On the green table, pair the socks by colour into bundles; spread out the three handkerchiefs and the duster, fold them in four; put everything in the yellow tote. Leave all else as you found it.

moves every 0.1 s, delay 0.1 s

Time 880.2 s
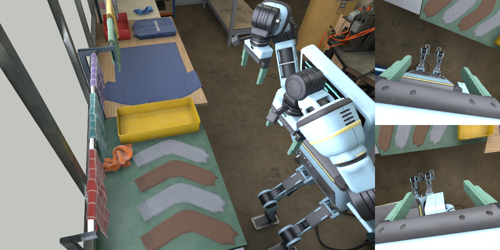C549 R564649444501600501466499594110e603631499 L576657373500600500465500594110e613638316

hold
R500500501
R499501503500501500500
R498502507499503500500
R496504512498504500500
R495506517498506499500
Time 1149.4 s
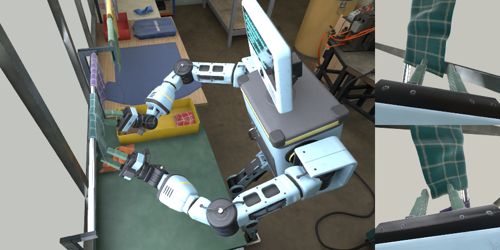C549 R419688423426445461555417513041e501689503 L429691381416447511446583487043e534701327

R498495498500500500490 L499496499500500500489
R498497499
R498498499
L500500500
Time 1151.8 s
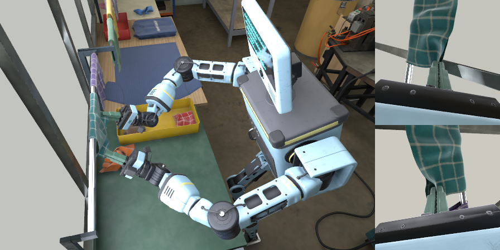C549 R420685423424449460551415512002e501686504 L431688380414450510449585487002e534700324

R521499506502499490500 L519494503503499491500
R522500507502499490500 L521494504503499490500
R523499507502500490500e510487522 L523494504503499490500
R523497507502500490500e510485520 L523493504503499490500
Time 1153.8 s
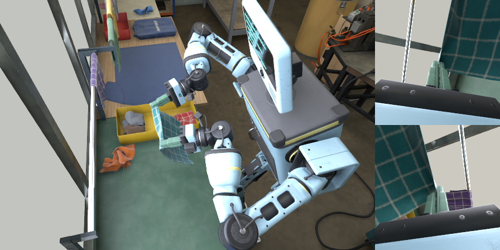C549 R469681430415532458468405492002e518657531 L481681384405532500532595508002e539684310

R500508477502501490500 L500508476502499491500
R499509473502501491500 L499510473502499491500e516499479
R497512472503500491500 L496511472502499491500
R495513473503500491500 L495512472502499490500
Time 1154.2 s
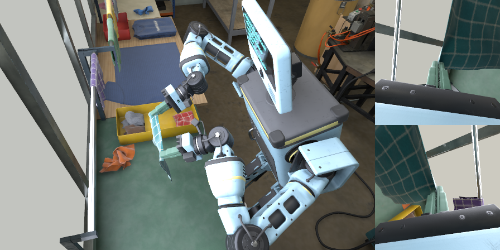C549 R469684420420545460455411489002e513651520 L481684373410544499544589511002e545684302

R493513476502500491500 L493513475502499490500
R491514479502500490500e491495478 L491514478502500491500
R489513485502500491500 L489514484501500492500
R487512489502500493500 L487512489501499492500
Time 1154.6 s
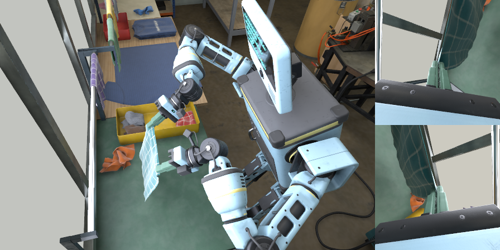C549 R466690410427557462443419485002e508649508 L478690362418557500556582514002e551685296

R485513493501501494500 L485512493501499493500
R483512495501501495500 L483512494501499495500
R481513495501500495500 L481513495501499496500
R480513495501500495500 L480513495501500496500
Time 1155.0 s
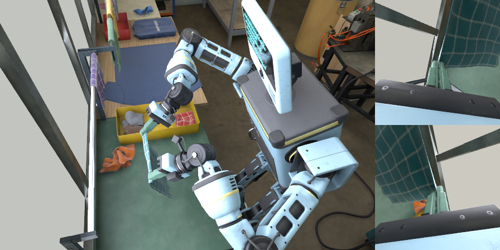C549 R459695407432565464436425484002e505650503 L471696359423564500563576516002e551686296

R479512496502501496500 L479512495500500496500
R481511497501501497500 L481511496500500496500
R485509498501500498500 L485508498500500497500
R489506499501500498500e498501495 L489506499500499498500
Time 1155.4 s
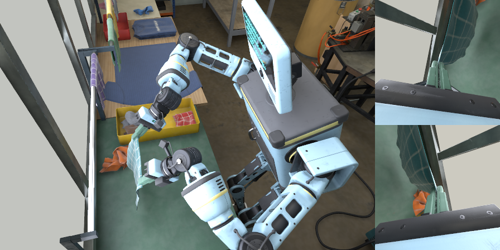C549 R451701405436569466432429483002e503653499 L462701357427569501568571517002e548688299

R494502500e500498497
L499501500
hold
hold
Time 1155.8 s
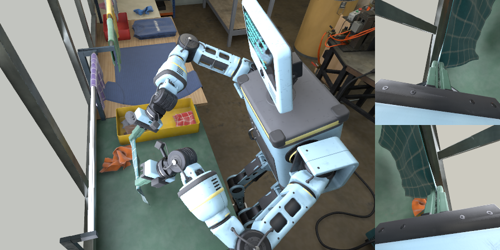C549 R449702405437570467431430483002e502653497 L460702357428570500568571517002e547688300

hold
hold
hold
hold
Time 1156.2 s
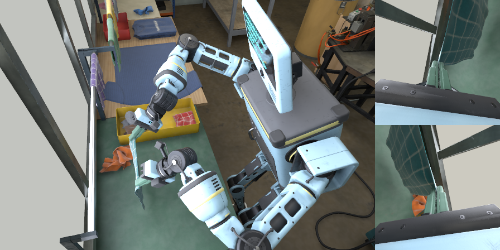C549 R449702405437570467431430483002e502653497 L460702357428570500568571517002e547688300

hold
hold
hold
hold
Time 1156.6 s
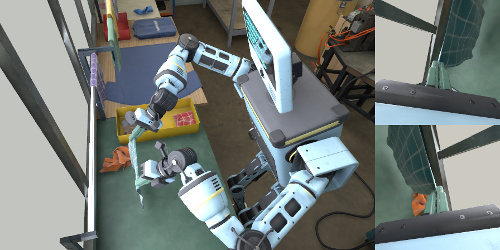C549 R449702405437570467431430483002e502653497 L460702357428570500568571517002e547688300

hold
hold
hold
hold
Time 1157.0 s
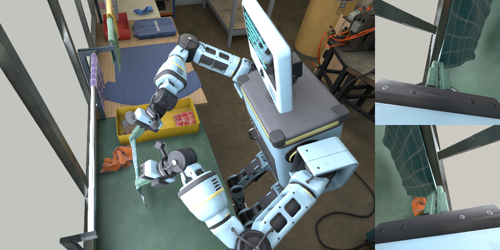C549 R449702405437570467431430483002e502653497 L460702357428570500568571517002e547688300

hold
hold
hold
hold
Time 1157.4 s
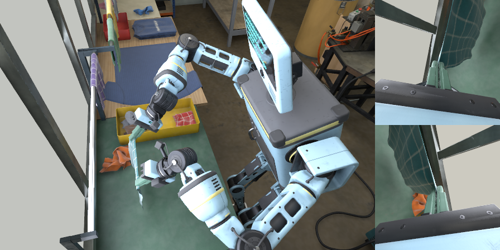C549 R449702405437570467431430483002e502653497 L460702357428570500568571517002e547688300

hold
hold
hold
hold
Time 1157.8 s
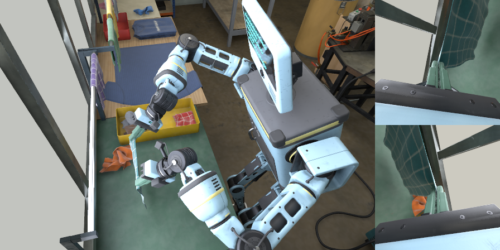C549 R449702405437570467431430483002e502653497 L460702357428570500568571517002e547688300

hold
hold
hold
hold
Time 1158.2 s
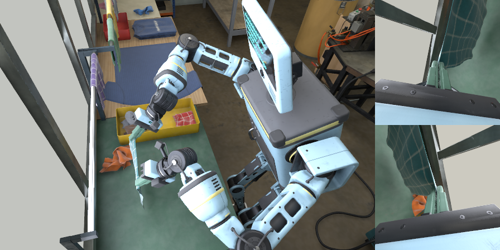C549 R449702405437570467431430483002e502653497 L460702357428570500568571517002e547688300

hold
hold
hold
hold
